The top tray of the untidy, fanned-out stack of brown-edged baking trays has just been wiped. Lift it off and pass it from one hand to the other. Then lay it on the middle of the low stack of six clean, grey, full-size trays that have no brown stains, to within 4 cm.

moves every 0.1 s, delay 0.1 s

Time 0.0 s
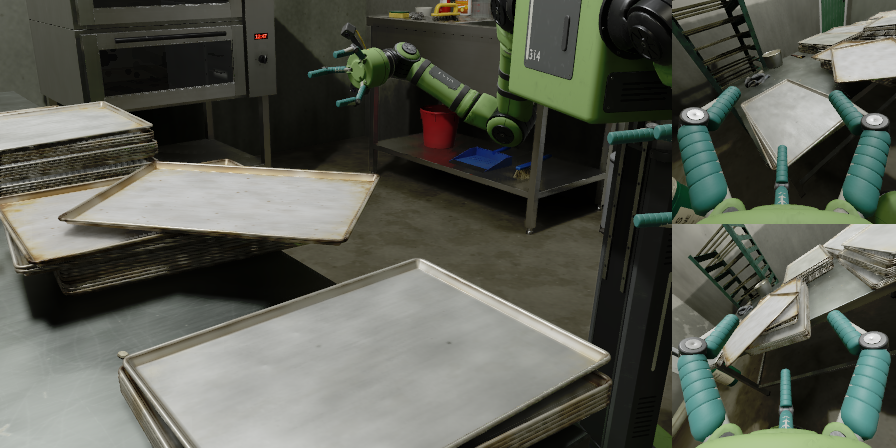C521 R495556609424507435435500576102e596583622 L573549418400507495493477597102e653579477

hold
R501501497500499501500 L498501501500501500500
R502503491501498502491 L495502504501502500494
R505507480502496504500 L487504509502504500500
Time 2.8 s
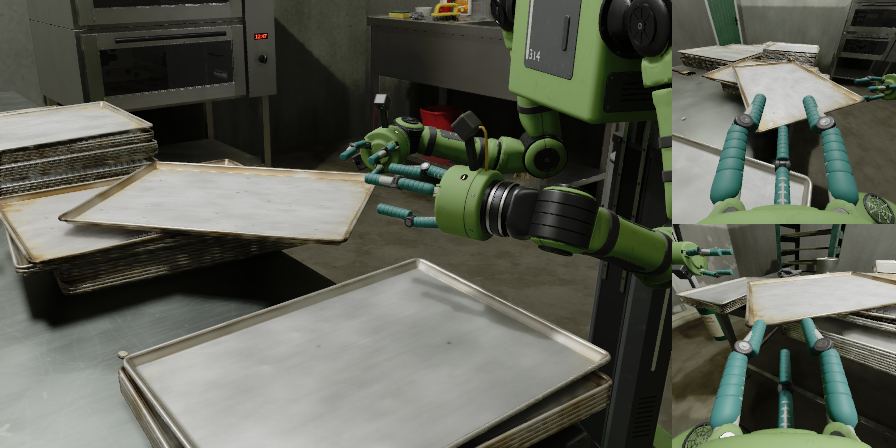C521 R509584541455502411422450538048e604591589 L514567459421502561552450569050e617589456

R500500499
R498500496
R496500492
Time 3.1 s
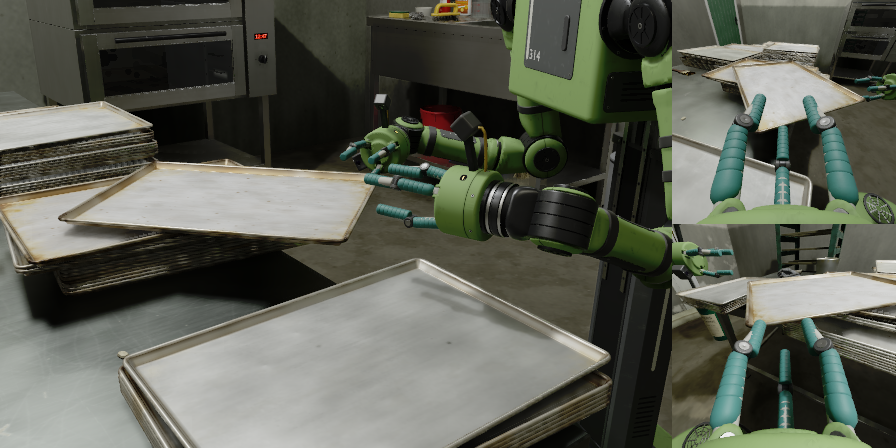C521 R509584541455502411422450538048e604591588 L514567459421502561552450569050e617589456

R492500484
R488501477501501500500e489503484
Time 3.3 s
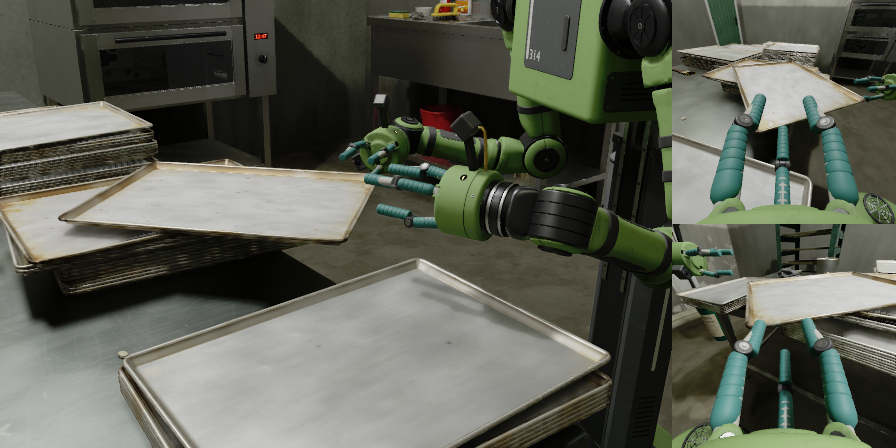C521 R509584540455502411422450538048e603592588 L514567459421502561552450569050e617589456

R485501472
R484501469
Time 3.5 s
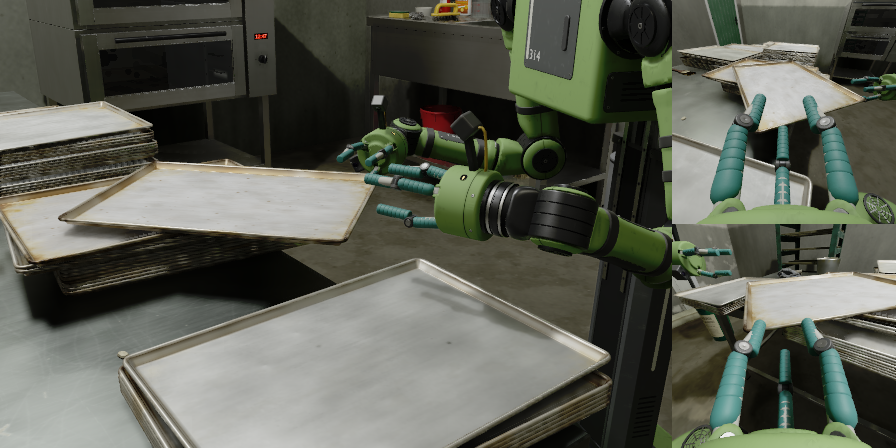C521 R507584536455502411422450538048e601592585 L514567459421502561552450569050e617589456

R485501472
R487500476
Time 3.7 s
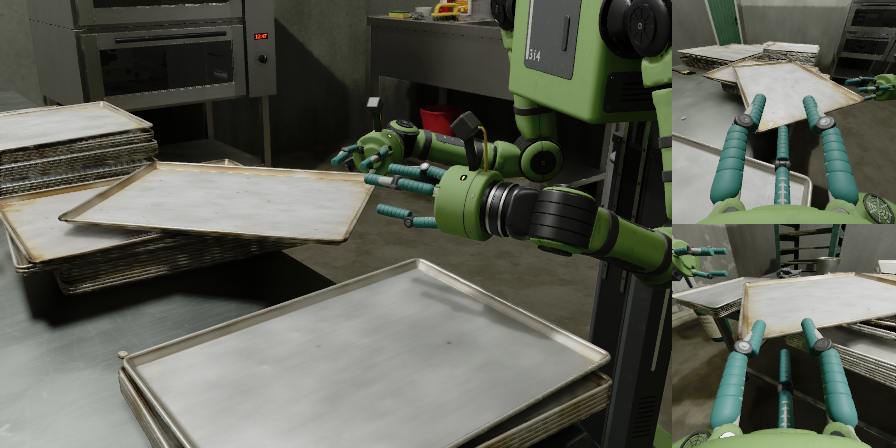C521 R504584531455502411422450538048e599593582 L514567459421502561552450569050e617589456

R491500482
R494500488
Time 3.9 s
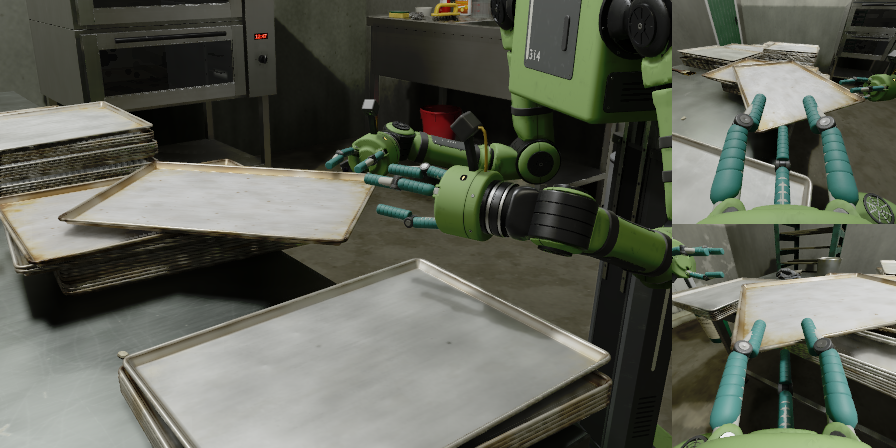C521 R502584528454502411422450538048e597593580 L514567459421502561552450569050e617589456

hold
hold
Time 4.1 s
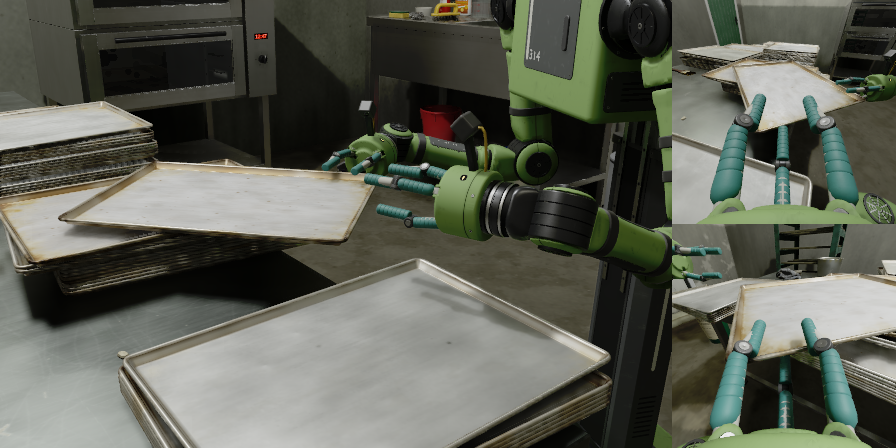C521 R501584526454502411422450538048e596593580 L514567459421502561552450569050e617589456

hold
R500500500500500499460
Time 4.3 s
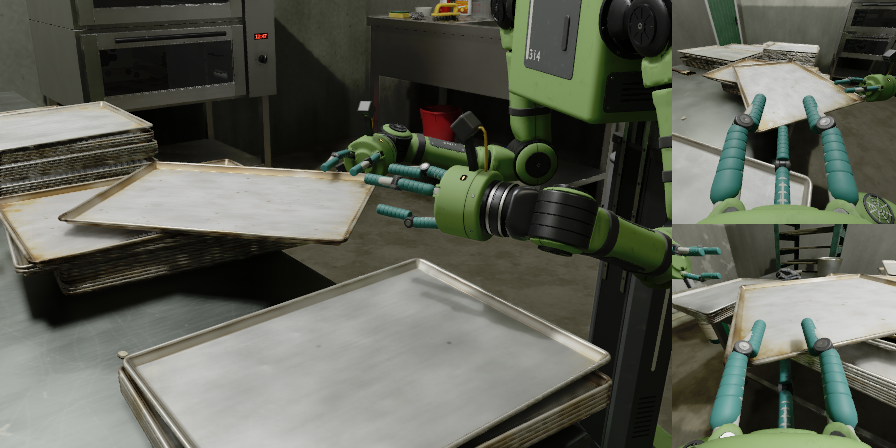C521 R501584525454502411423450538048e596593580 L514567459421502561552450569050e617589456

R500500500500500500460
R500500500500500500460
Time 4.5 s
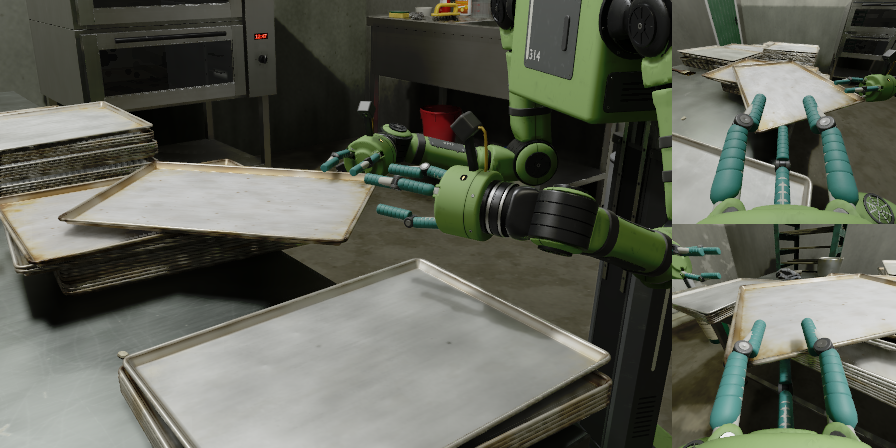C521 R501584525454503411422450538041e596593580 L514567459421502561552450569050e617589456

R500500500500500500468
hold
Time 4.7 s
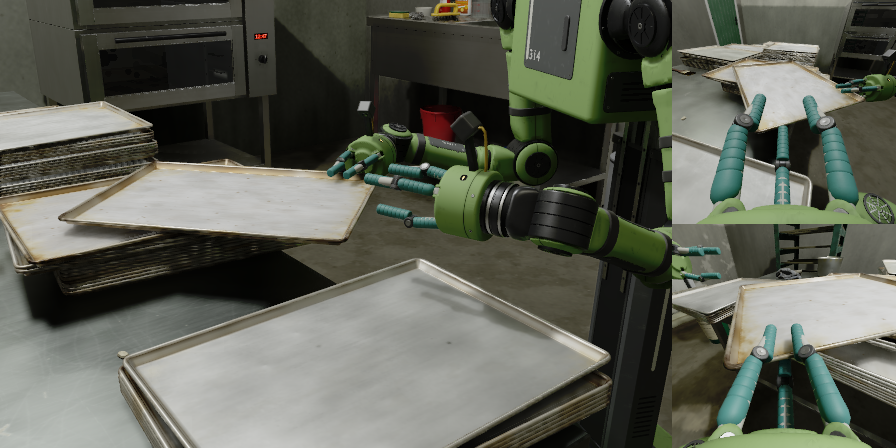C521 R501585525454503411422450538020e596593580 L514567459421502561552450569050e617589456

hold
hold
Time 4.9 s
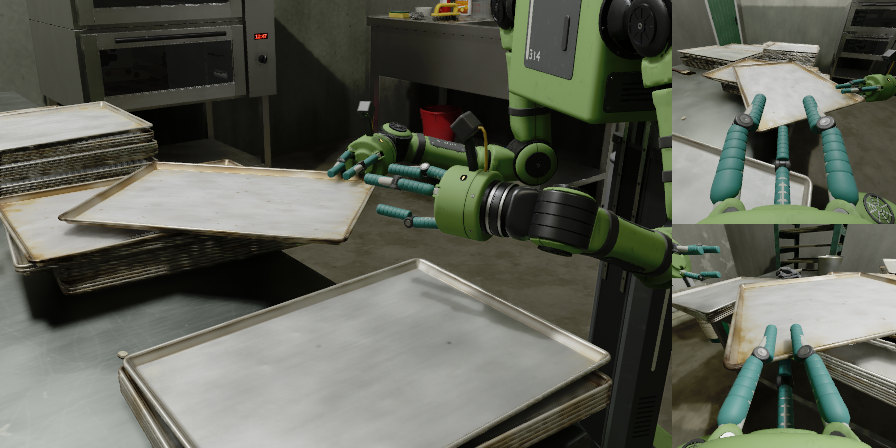C521 R501585525454504411422450538019e596593580 L514567459421502561552450569050e617589456

hold
R500497500
R500493500
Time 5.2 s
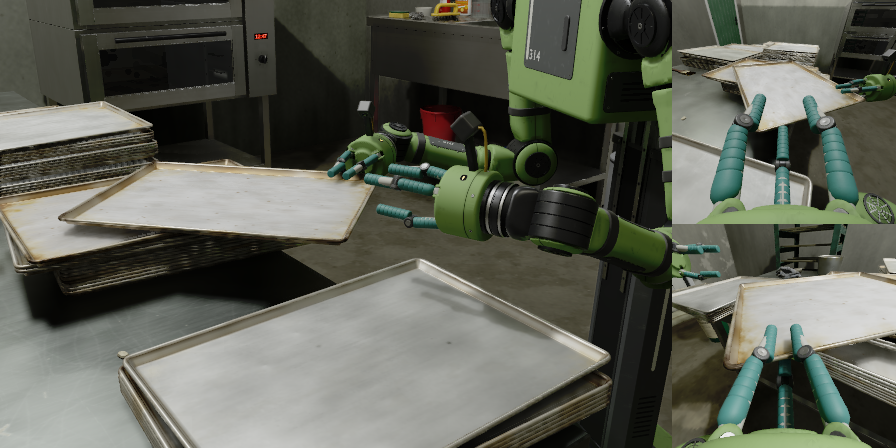C521 R501585525454504411422450538019e596593580 L514567459421502561552450569050e617589456

R500486500
R500479500
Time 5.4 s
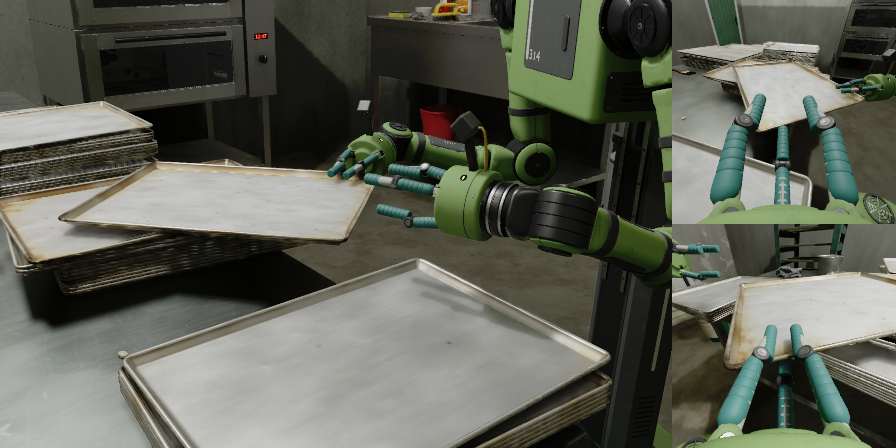C521 R501584525454504411422450538019e596593580 L514568459421502561552450569050e617589456

R500472500e495500496
R501466500e493501496
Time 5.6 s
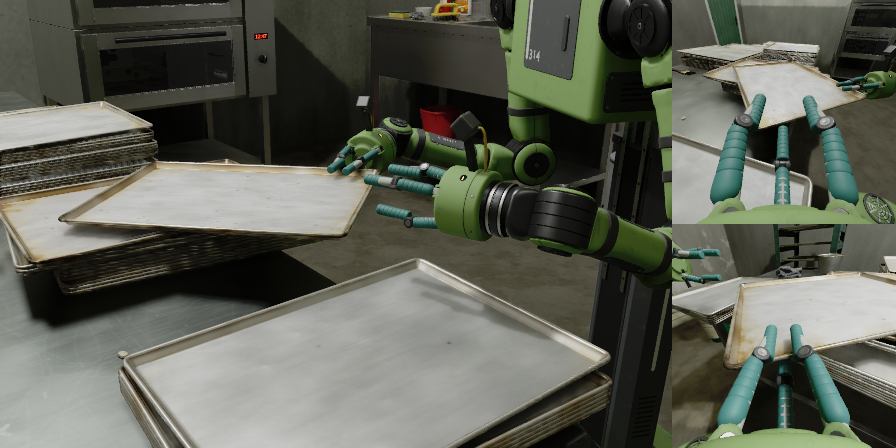C521 R501581525454505411421452538019e595593580 L514568459421502561552450569050e617589456

R501465500498500504500e492501496
R500468500e492501497
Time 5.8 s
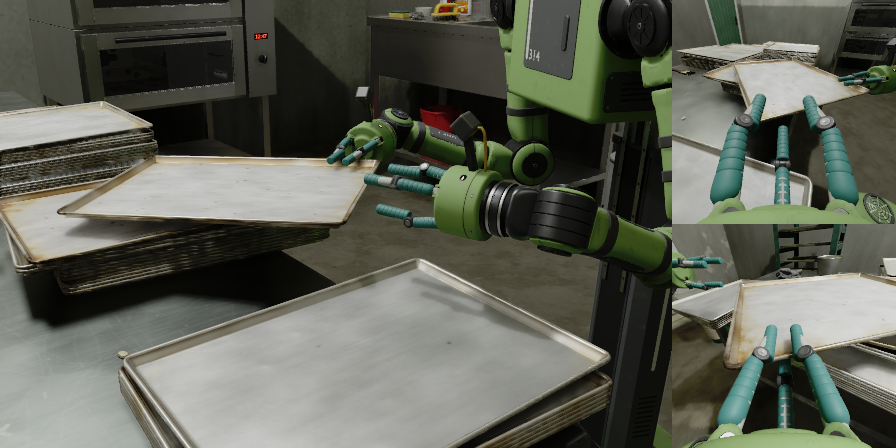C521 R501576525454505411421452538019e594593579 L514568459421502561552450569050e617589456

R500475500
R500482499
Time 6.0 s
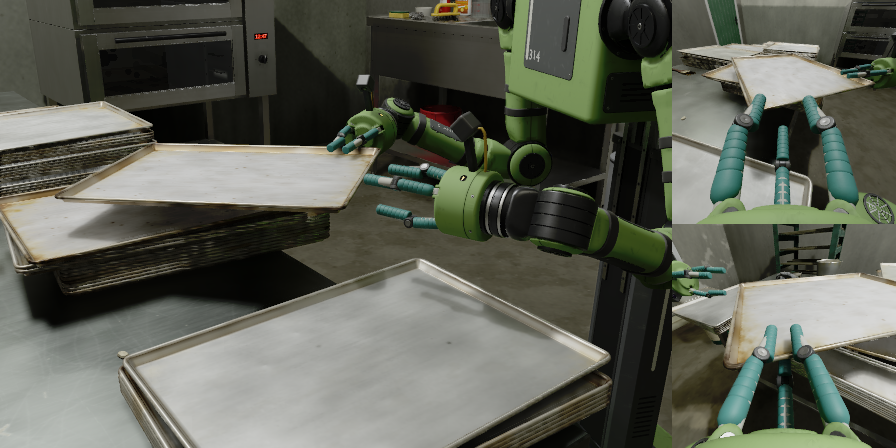C521 R501571525454505411421451538019e592593579 L514568459421502561552450569050e617589456

R501489500
hold
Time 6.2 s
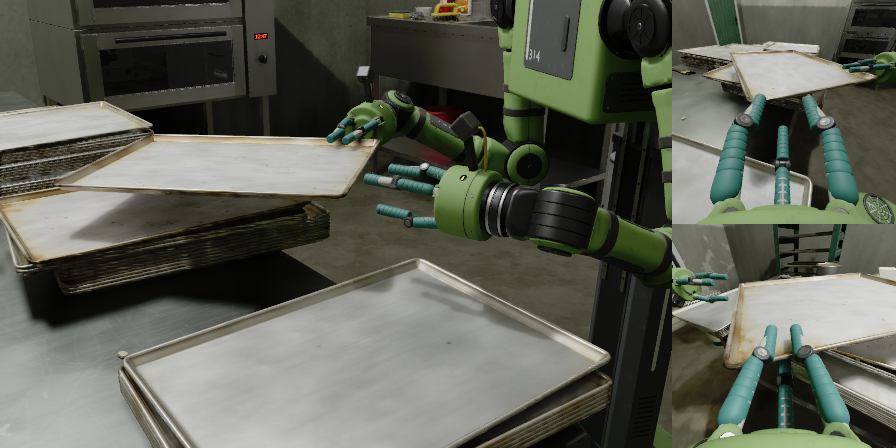C521 R501569525454504411422451538019e591593579 L514567459421502561552450569050e617589456

hold
hold
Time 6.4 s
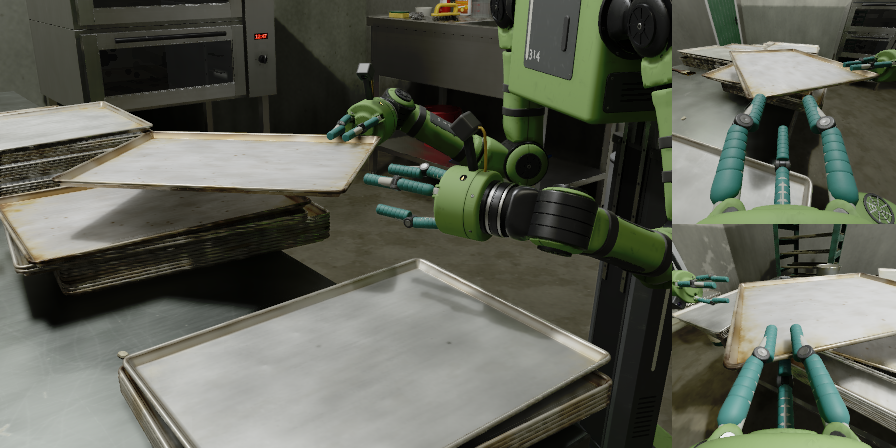C521 R501568525454504411422451538019e591593579 L514568459421502561552450569050e617589456

hold
R500498500498500503500
hold
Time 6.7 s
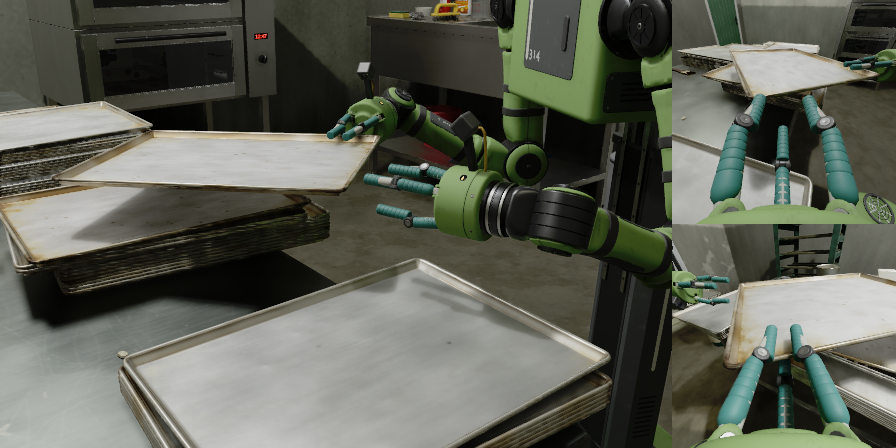C521 R501568525454504411422451538019e591593579 L514568459421502561552450569050e617589456

L499500501
L496499503e494501502
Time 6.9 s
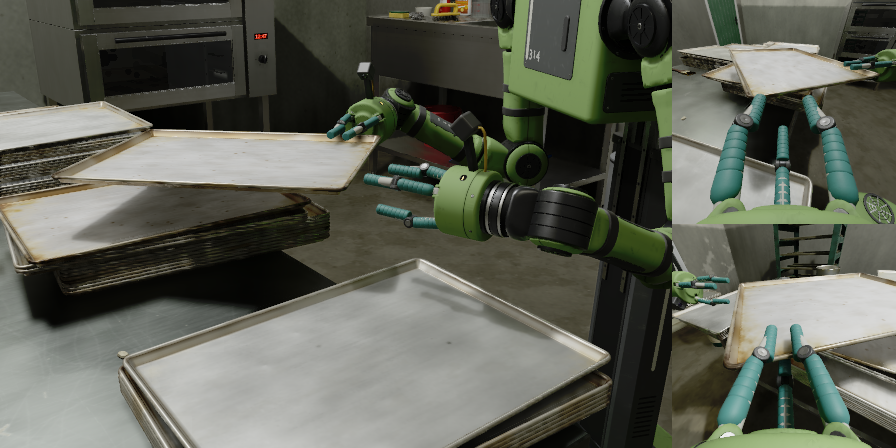C521 R501568525454503411422451538019e591593579 L514568459421502561552450569050e617589456

L491499507e490502503
L484499512499501499500e485502503
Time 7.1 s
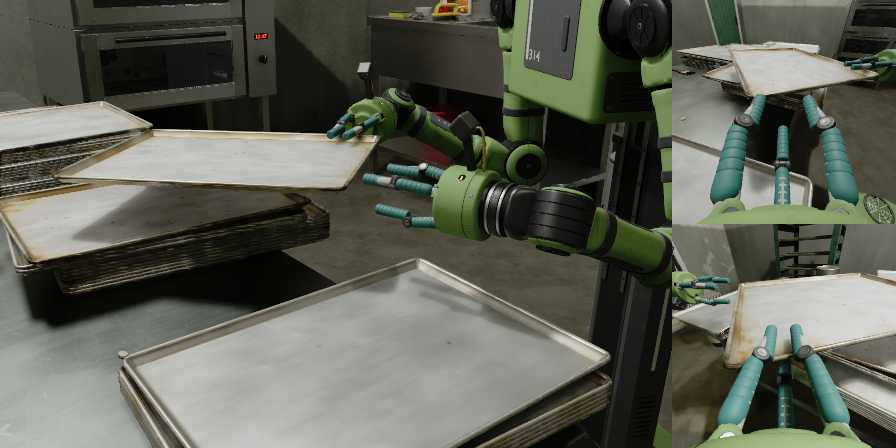C521 R501568525454503411422451538019e591593579 L513567460421502561552450569050e616590456

R500499500498500503500 L479499517e482502502
L475499519
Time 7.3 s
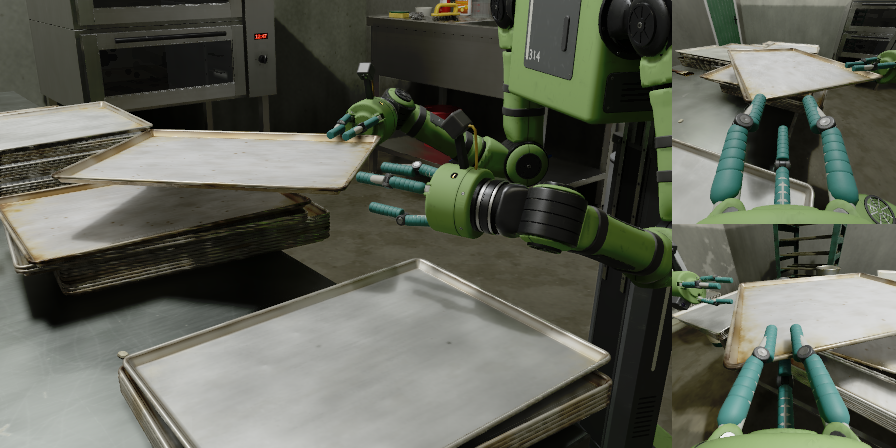C521 R501568525454503411422450538019e591593579 L510567462421503562552450569050e614590457

L476499519499500499500
L479499517
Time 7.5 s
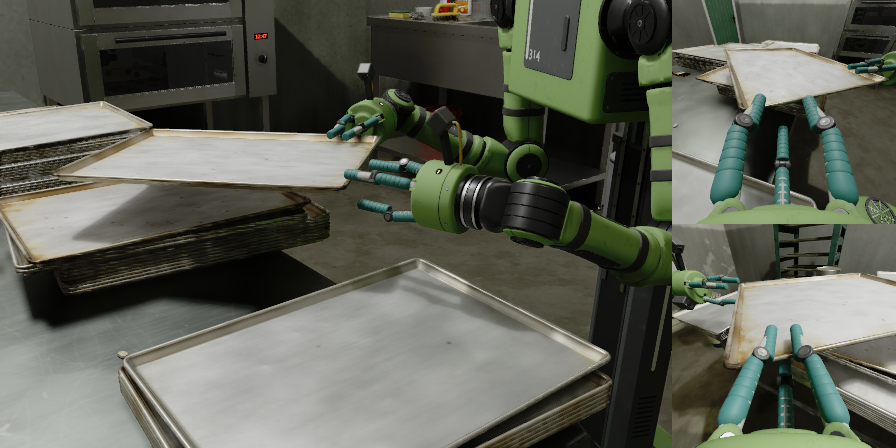C521 R501568525454503411422450539019e592593579 L506567466421503562552450569050e610590457

L484499513500500499500
R501498499 L489499509
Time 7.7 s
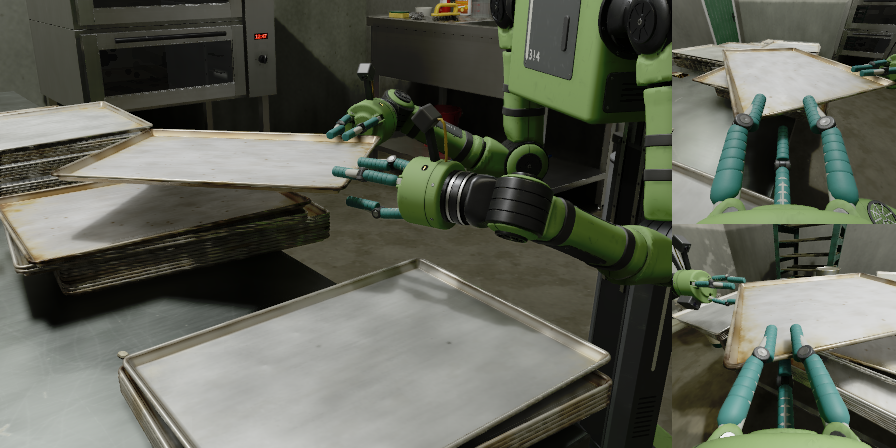C521 R501568525454503411422450539019e592593579 L503567468422504562552450569050e608590458

hold
hold
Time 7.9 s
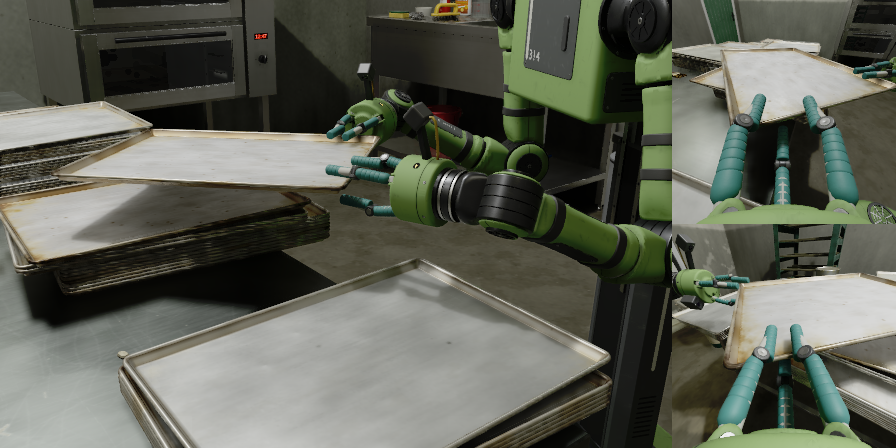C521 R501568525454503411422450539019e592593579 L502567469422504562552450569050e607591458

L499500501
hold
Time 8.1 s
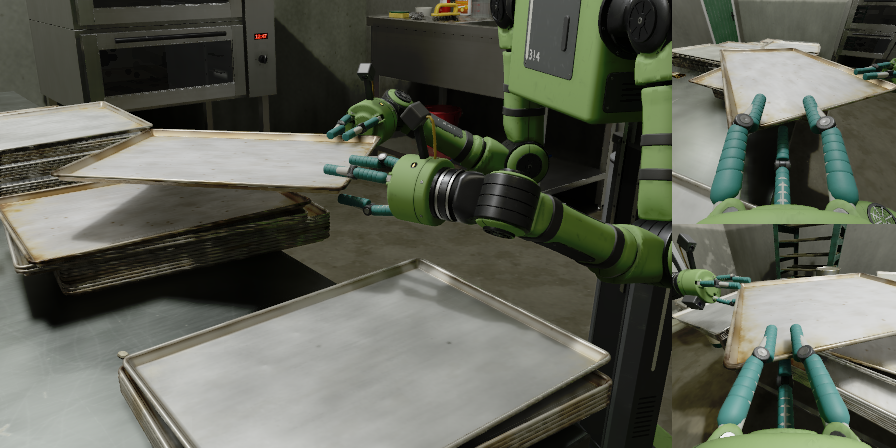C521 R501568525454503411422450539019e592593579 L501567469422504562552450569050e607591458

L500500500500500500460
L501500500500500500460
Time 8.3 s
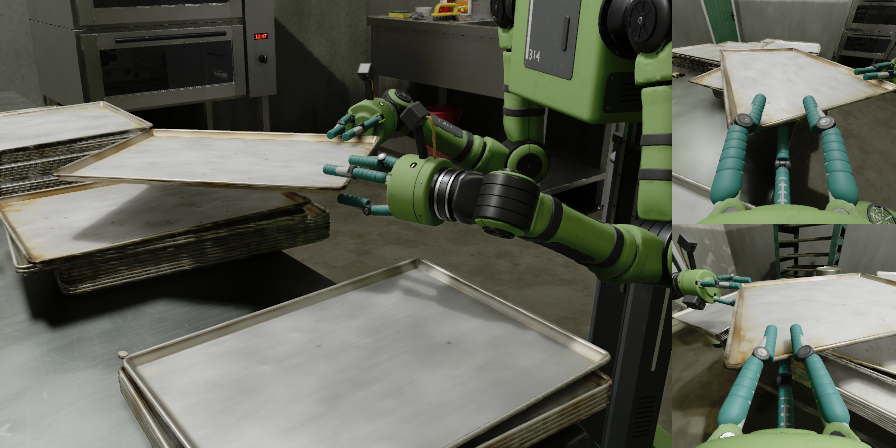C521 R501568525454503411422450539019e592593579 L501567469422504562552450569047e607591458

L501500500500500500460
L501500500500500500471
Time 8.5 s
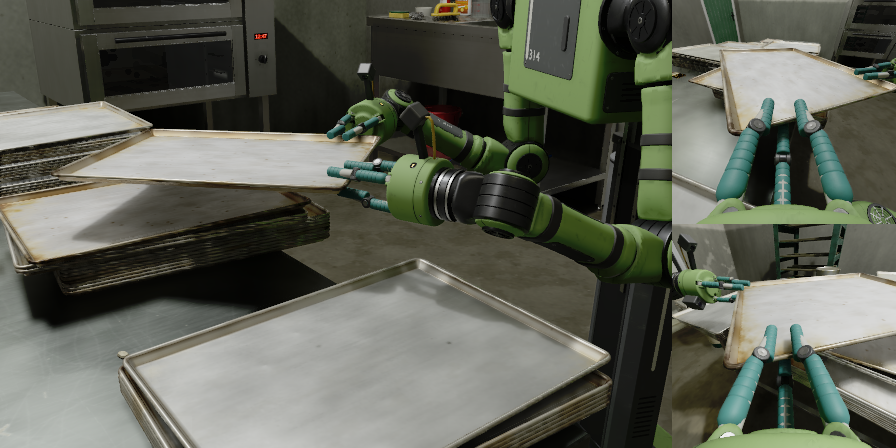C521 R501568525454503411423450538019e592593579 L501567469422504562552449569021e607591458

hold
hold
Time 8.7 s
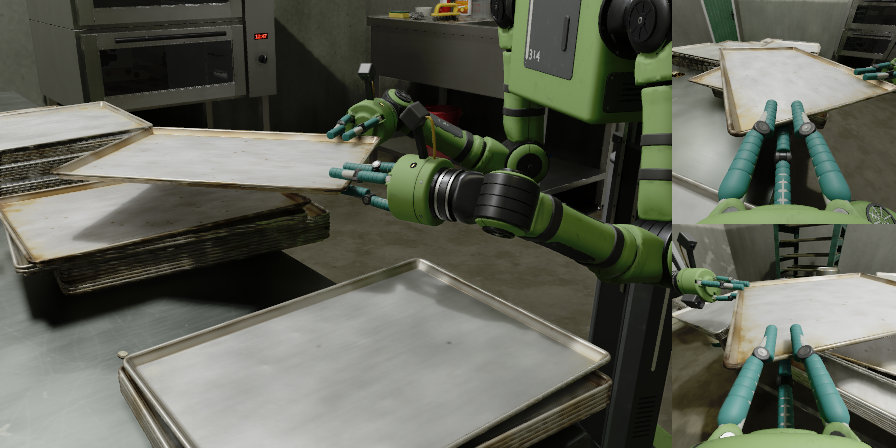C521 R501568525454503411423449538019e592593579 L501567469422505562551449569020e607590458

hold
hold
R501499501499500499529
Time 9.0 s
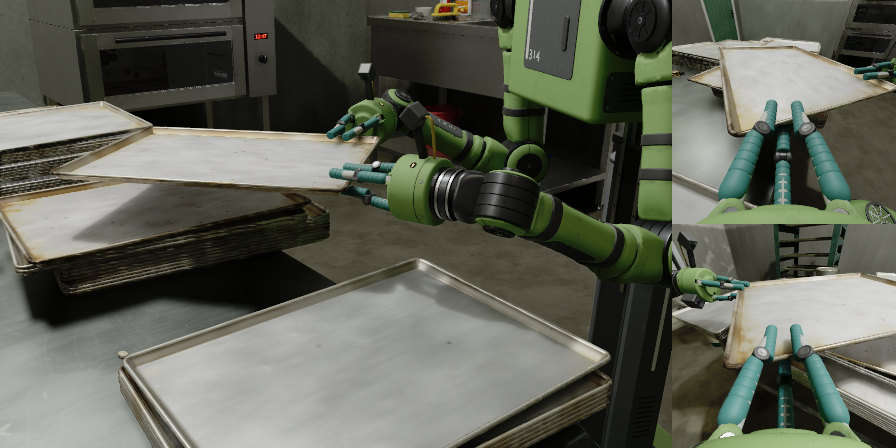C521 R501568525454503411423449538019e592593579 L501567469422505562551449569020e607590457

hold
hold
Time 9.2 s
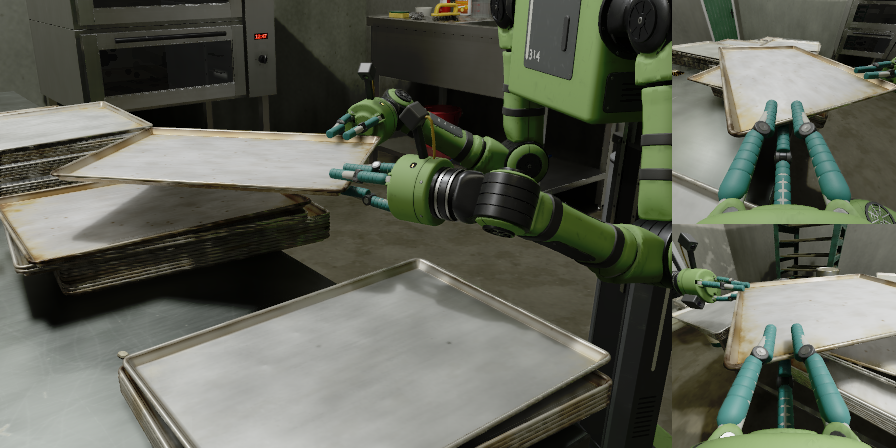C521 R501568525454503411423450538039e591593579 L501568469422507562551449570020e607590457

R500501500
hold
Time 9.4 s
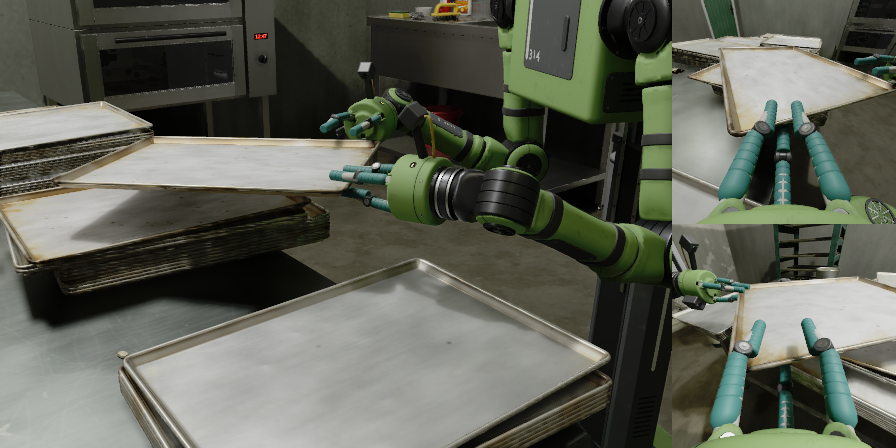C521 R501568525454503411422450539048e592593579 L502568469422507562551450570020e607590457

hold
hold
hold
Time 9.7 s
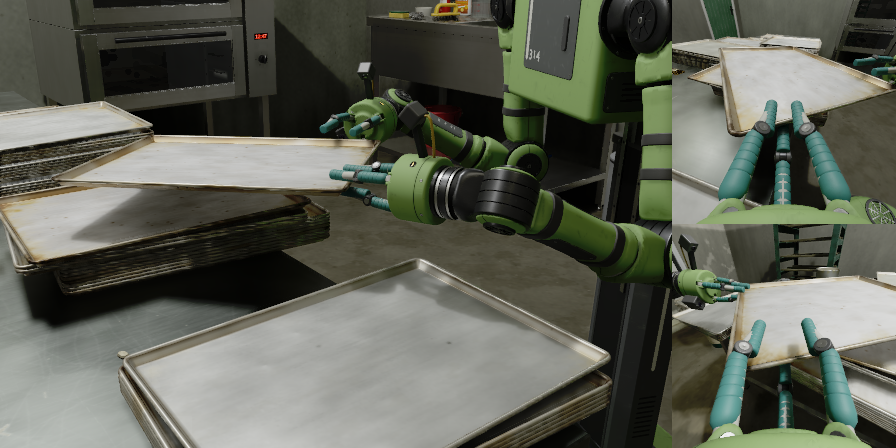C521 R501568525454502411422450539048e592593579 L501568469422507562551450570020e607590457

R503500504
R505500509501500500503
R509499518501500500503 L504498498502499503500
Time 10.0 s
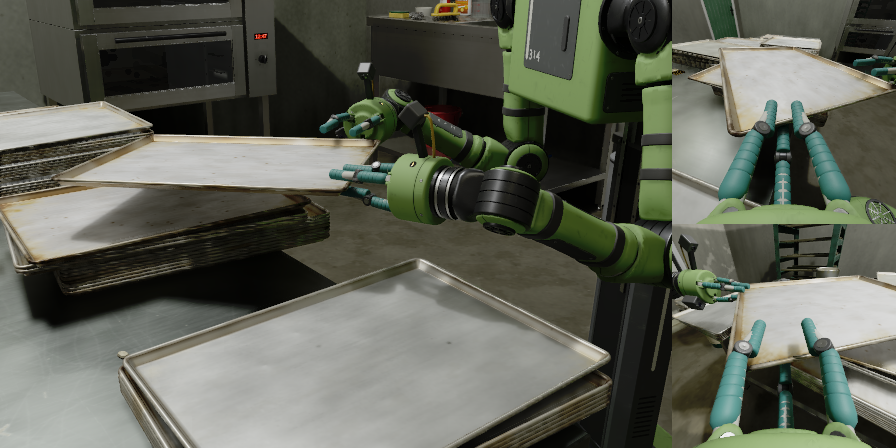C521 R501568526454502411422450539048e592593580 L501568469422507562551450570020e607590457

R512498526500500500511 L508499494502497503500
R513497534 L517500487502494502500
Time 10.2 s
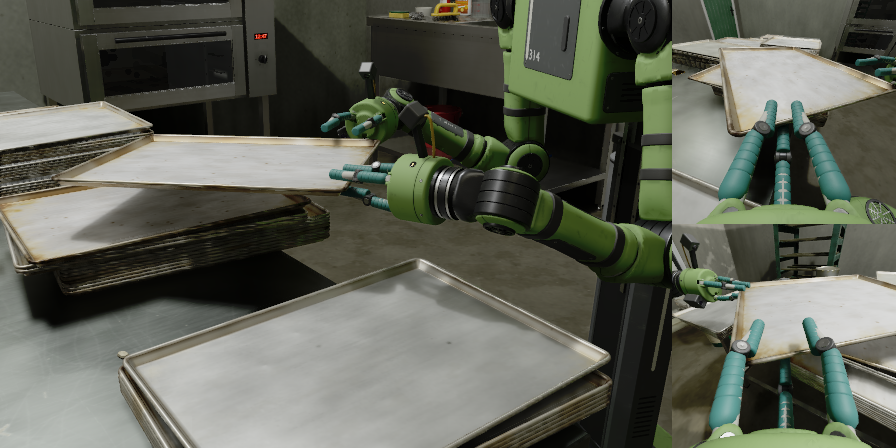C521 R502568528454503411422450538051e593593582 L502568469421507561551450570020e608590457

R513496538500500500530e511498522 L526502481502490502500
R509493540e506498523 L536503473502487502500
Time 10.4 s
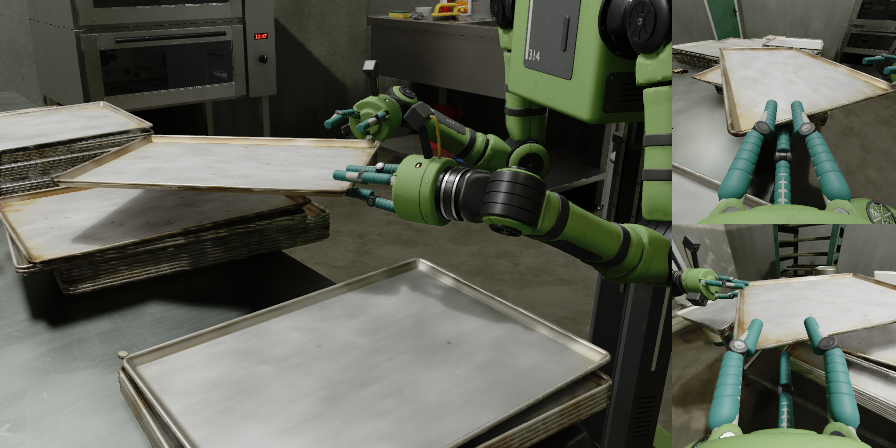C521 R504567534454503411422450539066e596593586 L504568467419507559548450572020e612591458

R506491539500499500523e501498522 L544504468502484502500
R502491535e497499521 L548505464502483502500
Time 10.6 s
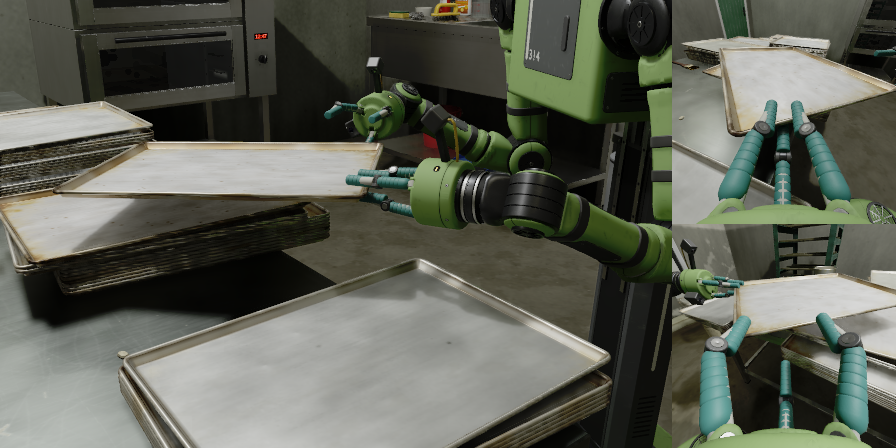C521 R506567540454503411422450539084e596593589 L510569462415506552542449575020e619590461

R500492530500500500511 L550506463502482502500
R500494523 L550506462502482502500
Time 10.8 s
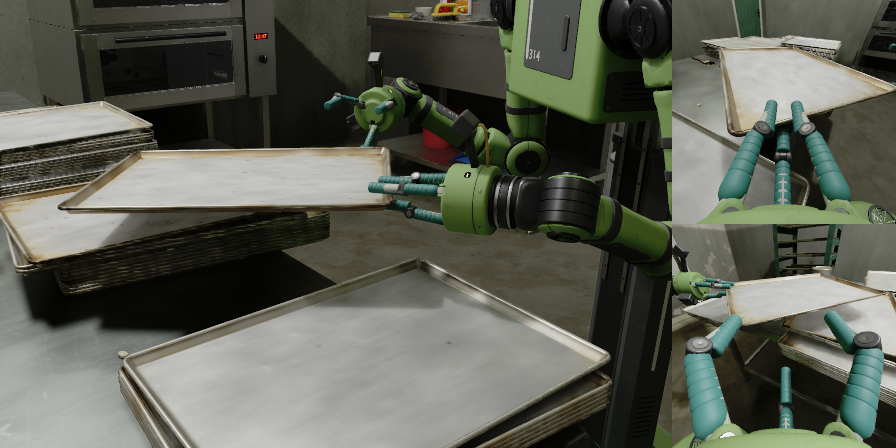C521 R506565545455503411422450538099e596593592 L517570457410506544535449579020e628590465

R500495516 L551505462502481502500
R500497509 L551505461502481502500e535490539
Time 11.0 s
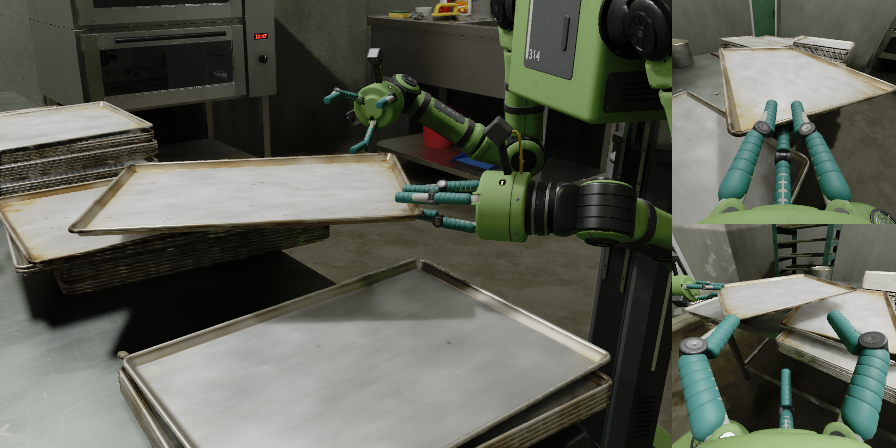C521 R506564549454503411422450538102e595592594 L525571451407506535527448581020e635588469

L551505461502481503500
L551506461502481503500
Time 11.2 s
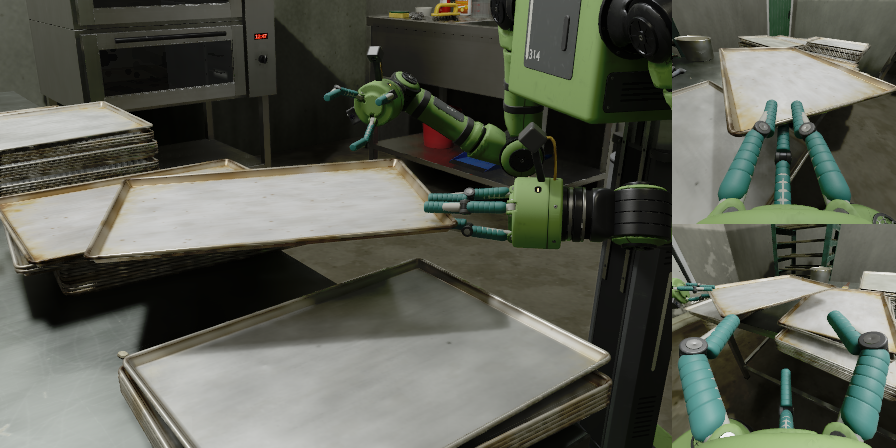C521 R506564550454503411422450538102e595592595 L533572444403506525518448583020e641586475

L551506461502481502500
L552506461501481502500
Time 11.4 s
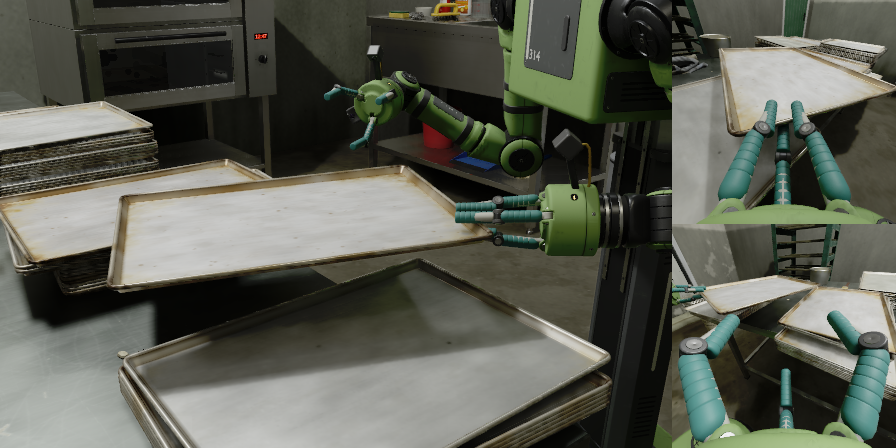C521 R506564550454503411422450538102e595592595 L540573438401506515510447584020e645584481

L552506462501482502500
L550507463501482502500
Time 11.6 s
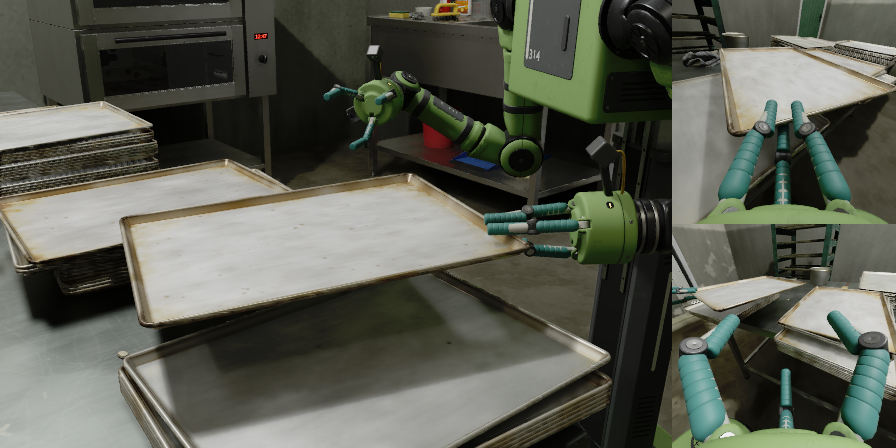C521 R506564550454503411422450538102e595592595 L548574432400506505501447585020e648582485

L546510466501483502500
L538516472501486502500
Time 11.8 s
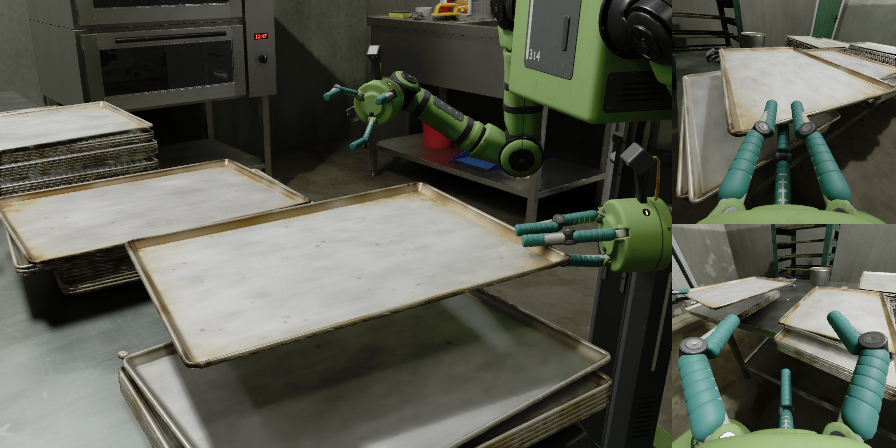C521 R506564550454503411422450538102e595592595 L556575426400507495492446584020e650580489

L530522479501489503500
L519528487
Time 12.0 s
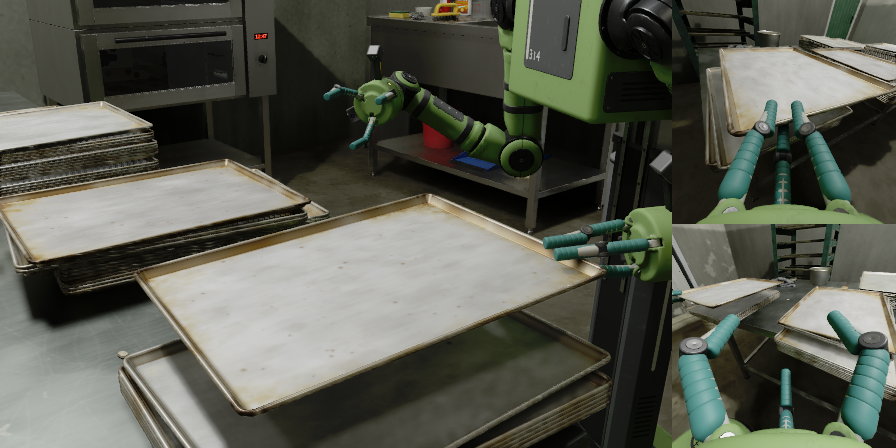C521 R506564550454503411422450538102e595592595 L562578422401507487486446583020e650580492

L510531493
L503530497
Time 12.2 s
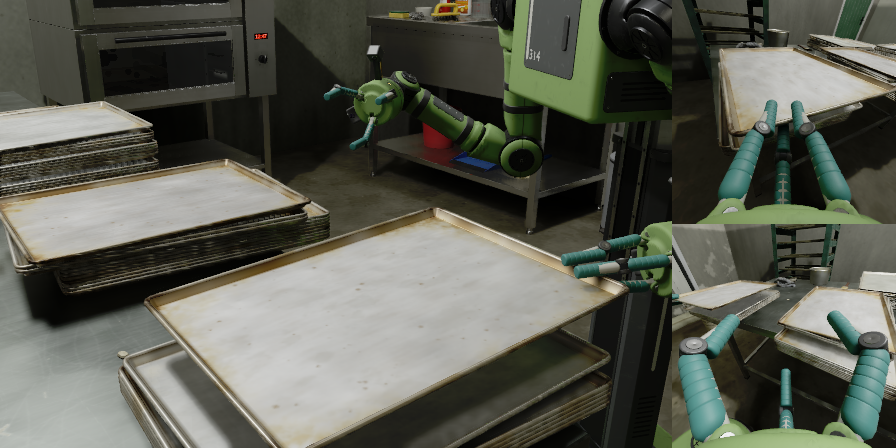C521 R506564550454503411422450538102e595592595 L565582419402507484483445582020e649580493

L499526498
L497519498
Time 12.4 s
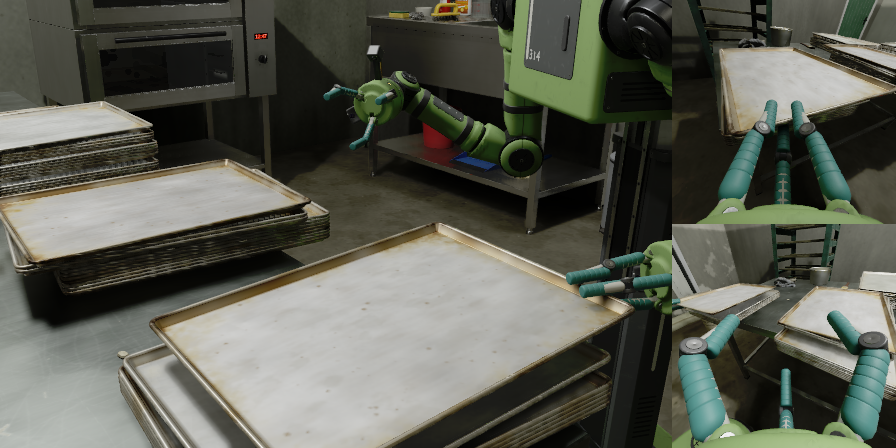C521 R506564550454503411422450538102e595592595 L566587419402507483483445582020e648581493

L496513498
L497507499
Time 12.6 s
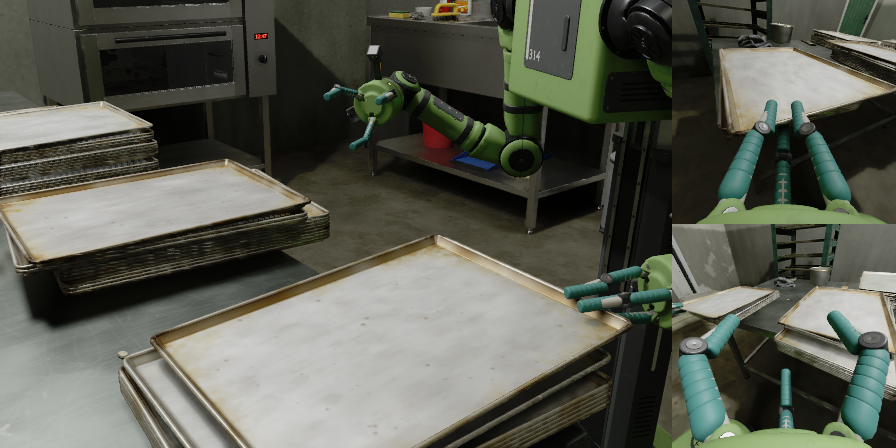C521 R506564550454503411422450538102e595592595 L565590419402507483482445582020e646582493

L498504499
hold
